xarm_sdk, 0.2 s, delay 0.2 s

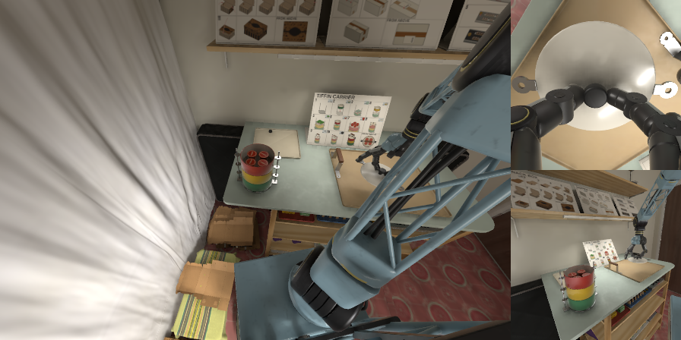R 403 -438 155, 1 -1 -100, 93 37 0, 22, tips 0 -24 175, 30 95 176, 0 21 177, -30 97 176. Base. Camera 17 189 697, 66 -12 -74, -18 -98 0
arm.set_servo_cartesian([403.0, -438.0, 155.2, 179.9, 0.7, 111.7])
arm.set_gripper_position(121)
arm.move_thumb(0.0, -24.2, 175.4)
arm.move_index(30.3, 95.2, 175.6)
arm.move_middle(0.0, 20.7, 177.5)
arm.move_ring(-30.3, 96.9, 175.8)
base.move(0.0, 0.0, 0.0)

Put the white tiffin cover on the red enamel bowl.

arm.set_servo_cartesian([431.4, -342.5, 195.4, 180.0, 0.1, 116.2])
arm.set_gripper_position(38)
arm.move_thumb(0.0, -11.9, 170.5)
arm.move_index(30.3, 95.4, 175.5)
arm.move_middle(0.0, 0.8, 169.6)
arm.move_ring(-30.3, 96.5, 176.0)
base.move(0.1, 0.0, 0.0)
